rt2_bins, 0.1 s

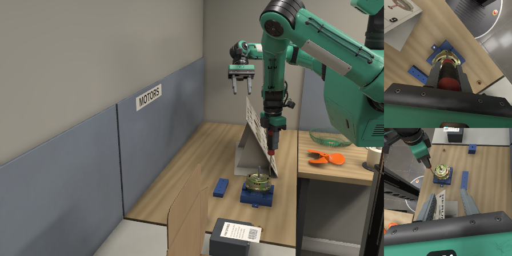R 434 -316 1214, 0 67 -74, 100 0 0, 50. L 340 -101 1056, -6 -1 -100, -33 94 1, 29. Base. Camera 660 1187 1563, -1 -95 -32, -100 1 0

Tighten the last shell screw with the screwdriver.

0 128 128 128 128 128 128 139 128 128 127 128 128 128 254 128 128 128
